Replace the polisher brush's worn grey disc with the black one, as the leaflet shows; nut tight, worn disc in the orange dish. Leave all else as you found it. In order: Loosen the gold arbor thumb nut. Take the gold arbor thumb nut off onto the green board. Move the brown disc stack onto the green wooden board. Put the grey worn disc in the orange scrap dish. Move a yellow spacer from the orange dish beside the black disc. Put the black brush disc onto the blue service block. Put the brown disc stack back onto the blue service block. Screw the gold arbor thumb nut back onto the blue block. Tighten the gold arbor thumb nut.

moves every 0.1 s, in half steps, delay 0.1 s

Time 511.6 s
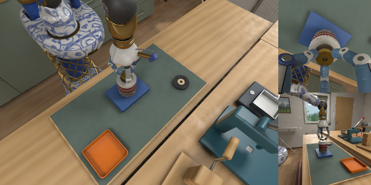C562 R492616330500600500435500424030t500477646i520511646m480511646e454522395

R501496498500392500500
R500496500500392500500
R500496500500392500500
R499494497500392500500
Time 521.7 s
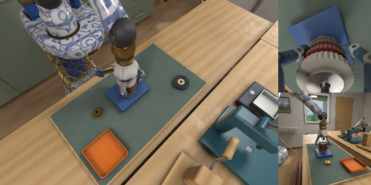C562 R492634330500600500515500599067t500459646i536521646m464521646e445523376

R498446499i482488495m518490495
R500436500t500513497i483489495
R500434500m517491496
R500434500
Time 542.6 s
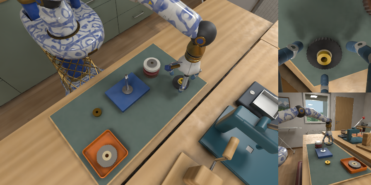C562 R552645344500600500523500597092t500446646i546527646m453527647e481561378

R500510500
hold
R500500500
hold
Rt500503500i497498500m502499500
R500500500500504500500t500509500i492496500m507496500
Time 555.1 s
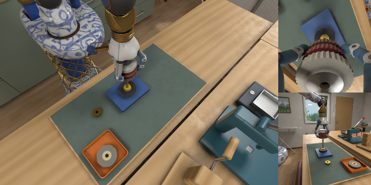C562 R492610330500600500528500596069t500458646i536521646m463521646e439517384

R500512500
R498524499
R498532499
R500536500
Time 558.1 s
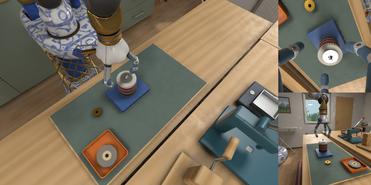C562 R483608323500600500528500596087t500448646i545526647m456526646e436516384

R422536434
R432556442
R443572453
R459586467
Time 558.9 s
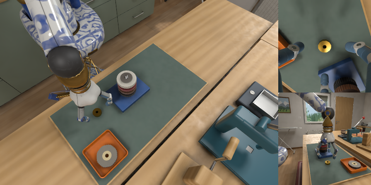C562 R462635305500600501528499596087t500448646i545526647m456526646e436524367

Re504502500
hold
hold
R503514499t500503500i498498500m503498500
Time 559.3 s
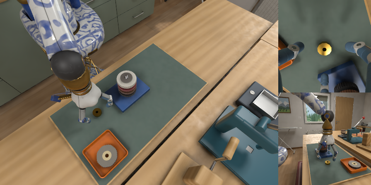C562 R462637305500600500528500596087t500448646i545526647m456526646e437526366

R503528499t500509500i493496500m508496500
R500538500t500512500i490494500m511494500
R500538500t500512500i490494500m510494500
R499532502t500502500i497498500m503498500
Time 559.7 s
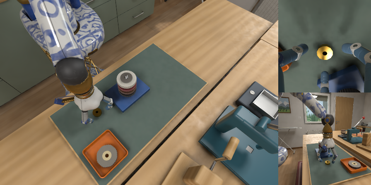C562 R462643305500600500528500596068t500458646i537522647m464521646e439528364

R500524500t500508499i490494498m510494498
R500512500t500503500i497498500m502498500
Rt500506499i493496499m506496499
Rt500499501i501501501m498501501
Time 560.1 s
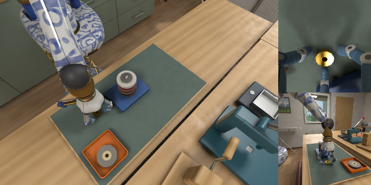C562 R462647305500600500528500596053t500465646i530517646m470517646e440530361

hold
Rt500501501i499499501m501500501
R500500500500502500500t500508500i493496500m507496500
R500500500500506500500t500513500i489494500m510494500
Rt500513500i489494500m510494500
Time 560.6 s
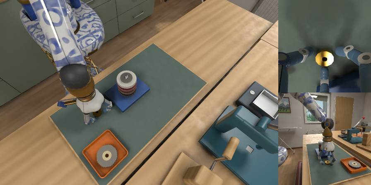C562 R462647305500600500530500595040t500472647i524514647m475514646e440530361

Rt500506500i496497500m504497500
Rt500504498i494496497m505497498
Rt500508496i488493494m510494495
Rt500512494i484490491m515492492
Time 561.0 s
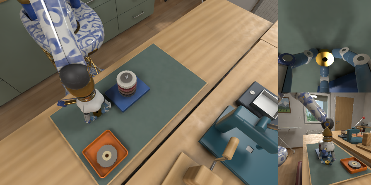C562 R462647305500600500531500595031t500477647i520512647m480511646e440530361

R500494500t500510496i488492494m511494495
R501474503500494500500t500509496
R505450504500488500500
R516426515500478500500
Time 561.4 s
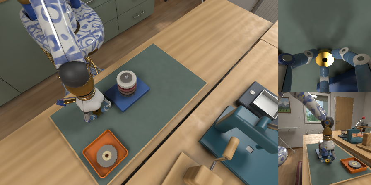C562 R462644306500600500528500596030t500477646i520512646m480511646e439529362

R529412526500468500500t500511495i487491493m513494494
R541410534499462502500t500513494i485490492m515493493
R547414539499462502500t500514494i483489491m516491492
R554418544502462501500
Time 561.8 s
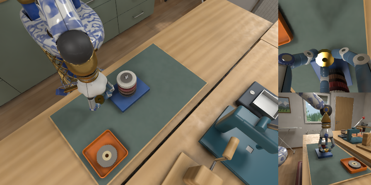C562 R469626311500600499504501600029t500478646i520512646m480511646e436522371

R553420546502462501500t500513494
R555422546502462501500
R557424547502462501500
R554442544502466501500
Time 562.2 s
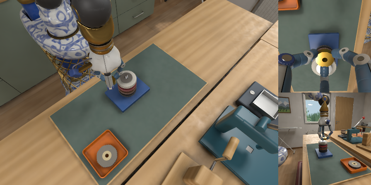C562 R481609321500600500476500597029t500478646i520512646m480511646e434517380

R549462540500472500500
R539494532501478498500
R528520523503480499500
R515538512502482501500
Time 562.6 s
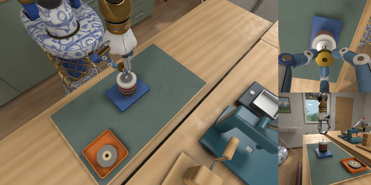C562 R490603329500600500457500590029t500478646i520512646m480511646e435516383

R508544507500484500500
R503528503501490498500
hold
hold
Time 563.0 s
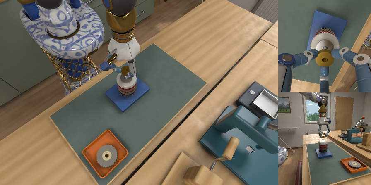C562 R492611330500600501449500586029t500478646i520512646m480511646e437517381

Ri484488491
R500500500
R498506499e507500505
R497514501
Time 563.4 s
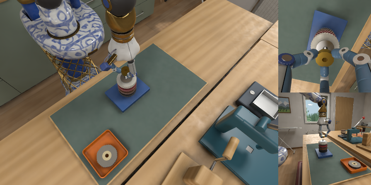C562 R492611330500600500449500586029t500478646i520511646m481511646e437517381

R499518502
R500520500
R500518500
R500516500
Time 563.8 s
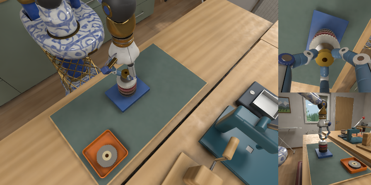C562 R492615330500600501449499586029t500478646i520511646m481511646e438518381

hold
R500502500
hold
hold
R500502500500546500500
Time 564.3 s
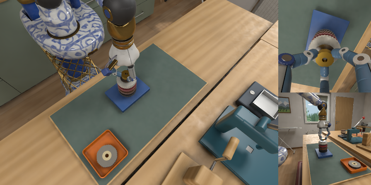C562 R492616330500600501449500586029t500477646i520511646m481511645e439518381

R500502500500592500500
R500502500500612500500
R500502500500614500500
R500502500500612500500
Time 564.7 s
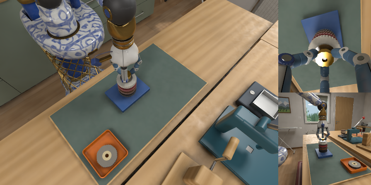C562 R492616330500600500510500599029t500477646i520511646m481511645e440518382

R500502500500612500500
R498502499500614500500
R498502499501614498500
R500502500501614498500e519504518
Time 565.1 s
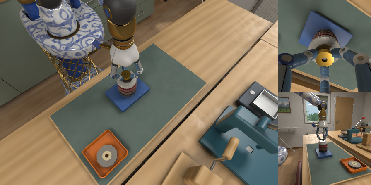C562 R492617330500600500581500559029t500477646i520511646m481511645e443518385

R500502500501614498500
R499502502500614500500
R499502502502612501500i482490491
R500502500503612499500
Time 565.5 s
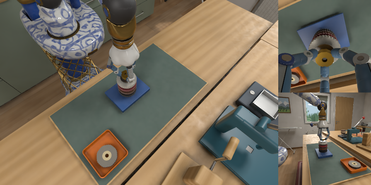C562 R492617330500600500598500480029t500477646i520511646m481511645e446519388

R500502500501614498500
R499502502500614500500
R501502503500612500500e523508519
R500502500500612500500
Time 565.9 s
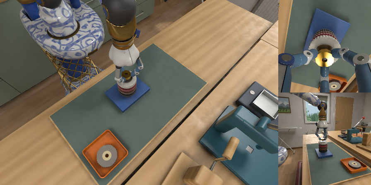C562 R492617330500600500550500414029t500477646i520511646m481511645e449520391

R500502500500612500500
R500502500500614500500m515490492
R502500501499612497500
R502502501499614497500e528512523
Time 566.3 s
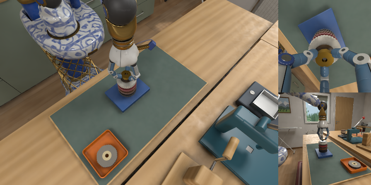C562 R492617330500600500470500405029t500477646i520511646m481511645e454522394

R500502500500612500500
R500502500500610500500
R500500500500612500500
R500502500500612500500
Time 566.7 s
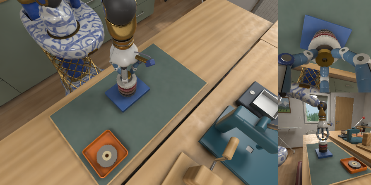C562 R492617330500600500409500458029t500477646i520511646m481511645e459524399

R500502500500612500500
R500500500500612500500e533526521
R500502500500612500500
R500502500500612500500
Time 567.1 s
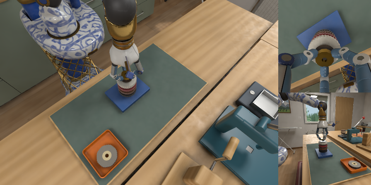C562 R492617330500600500408500540029t500477646i520511646m481511645e466529403

R500502500500604500500
R500502500500566500500
R500502500500524500500
hold
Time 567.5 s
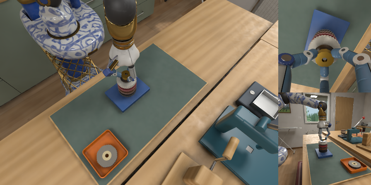C562 R492617330500600500447500585029t500477646i520511646m481511645e471534406

hold
R498502499500496500500t500510496i487492493m511492494
R498502499500494500500t500503499i495497498m504497498
R500502500500494500500t500499500i501500500m500501500
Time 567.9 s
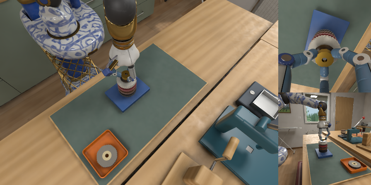C562 R492617330500600500447500585029t500477646i520511646m480510645e471534406

R500502500500488500500t500499500i501501500m499501500
R500502500500452500500t500499500i502501500m499501500
R500500500500412500500t500498500i502501500m498501500e481482489
R498498499500392500500t500496500i503501500m497502500
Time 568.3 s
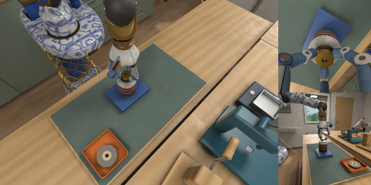C562 R492617330500600500428500569034t500474646i522513646m478512646e470533405

R498498499499388502500i503501500
R498498499499388502500m498502500
R501498498500390500500t500499500i502501500m498502501
R501498498500390500500t500499500i501501500
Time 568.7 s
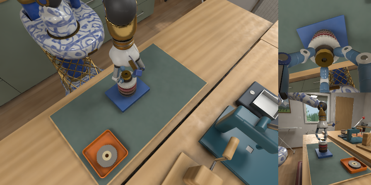C562 R492617330500600500400500493041t500471646i525514646m476514646e464528402

R500500500500390500500m498501501
R500500500500390500500
R500498500500390500500
R500498500500390500500i500501500e480490486
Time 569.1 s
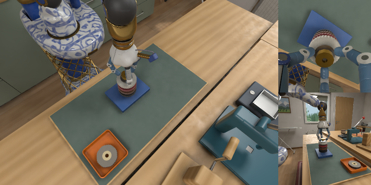C562 R492617330500600500437500422044t500470646i526514646m474515647e457523397

R500498500500390500500
R500500500500390500500
R498500499499388502500
R500498500499388502500
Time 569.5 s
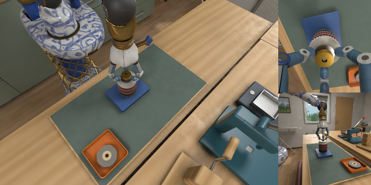C562 R492617330500600500515500401044t500470646i526515646m474515647e453521394

R500498500502390501500
R500500500502388501500
R500500500500390500500
R500500500500390500500
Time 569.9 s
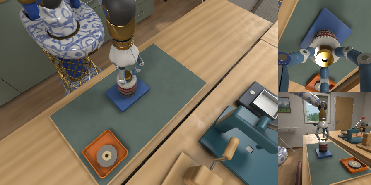C562 R492617330500600500583500445044t500470646i526515646m474515647e448520390

R500498500499390502500e490496492
R500498500499390502500
R500500500500390500500
R498500499500390500500
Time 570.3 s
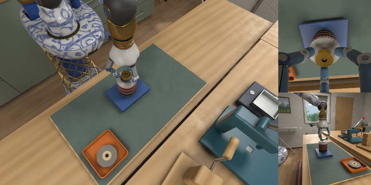C562 R492617330500600500597500524044t500470646i526515646m474515647e445519387

R500498500500390500500
R500498500500390500500
R500500500500390500500
R500500500499388502500
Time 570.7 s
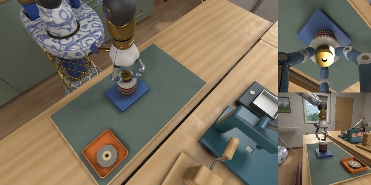C562 R492617330500600500548500588044t500470646i526515646m474515647e442518384

R499500502499388502500
R499500502500390500500e489498494
R500498500500396500500
R500498500500436500500
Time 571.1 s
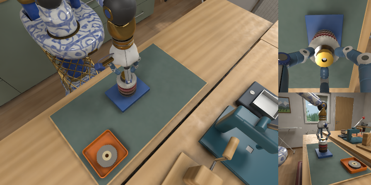C562 R492617330500600500469500595044t500470646i526515646m474515647e439518381

hold
hold
R500500500500500500500
R500500500
Rt500502500i498499500m503499500
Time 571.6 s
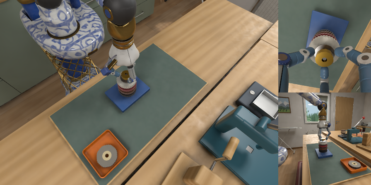C562 R492617330500600500451500587044t500470646i526515646m474515647e439518381

R500500500500498500500t500507500i494496500m507496500
R500500500500496500500t500511500i491494500m510494500
R500500500500496500500t500501500i498499500m503499499
Rt500504498i494496497m508496496
Rt500509495i488493493m513492492
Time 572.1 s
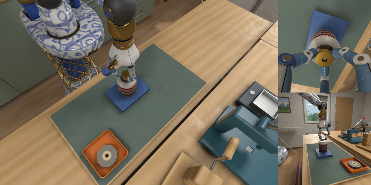C562 R492616330500600500449500586032t500476647i521512647m479512647e439518380

R500498500500508500500t500513495i485491492m516491492
R500498500500546500500t500512495
R500498500501588498500
R498498499501608498500t500512495i484492493m515490492
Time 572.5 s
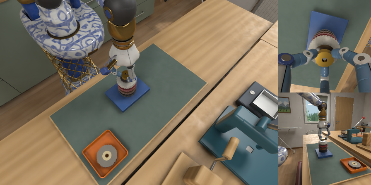C562 R492617330500600500461500592030t500477646i520511645m481512646e439518381

R498498499500612500500t500513495i483492492m516489492
R500498500500614500500
R500498500500612500500i484491492m517489491
R500498500500612500500e517502517
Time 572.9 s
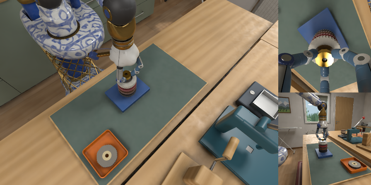C562 R492617330500600500541500591029t500477646i520511645m481511646e441518383

R500498500500610500500
R500498500501612498500
R498498499501614498500
R498498499500612500500
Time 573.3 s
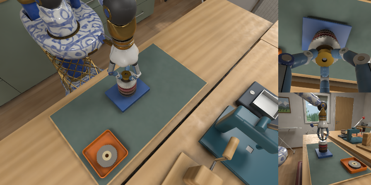C562 R492617330500600500598500521029t500477646i520511645m481511646e445519387

R500498500500612500500
R500498500501612498500e519504518
R499500502501612498500
R499500502500612500500
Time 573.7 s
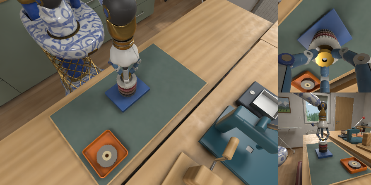C562 R492617330500600500586500450029t500477646i520511645m481512646e448519389

R500498500500612500500
R500498500500612500500
R500500500500612500500
R500500500498612499500
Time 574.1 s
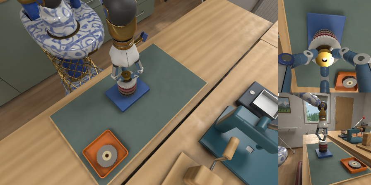C562 R492617330500600500521500402029t500477646i520511645m481512646e452521392

R500498500499614497500t500513494m516488491e523510524
R500500500501614498500
R500500500500612500500
R500500500500612500500
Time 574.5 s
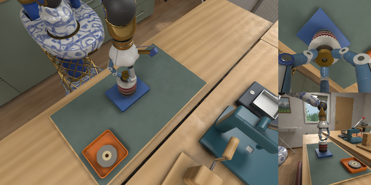C562 R492617330500600500442501419029t500477646i520512645m480511646e457523397

R499500502500612500500
R499500502500612500500
R500500500500612500500e533524525
R500500500500612500500
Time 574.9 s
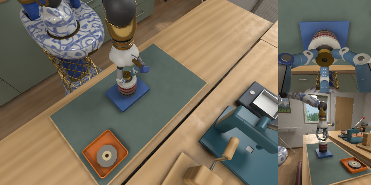C562 R492617330500600500401500489029t500477646i520511645m480511646e462526400

R500500500500612500500
R500500500500612500500
R499500502500604500500
R500500500499564502500
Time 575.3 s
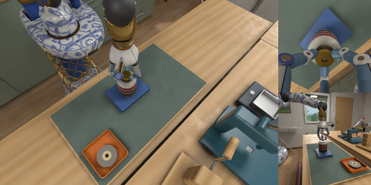C562 R492617330500600500425500567029t500477646i520511645m480511646e469532405

R500500500499524502500
R500500500500504500500
hold
Rt500510496i488494495m512492494
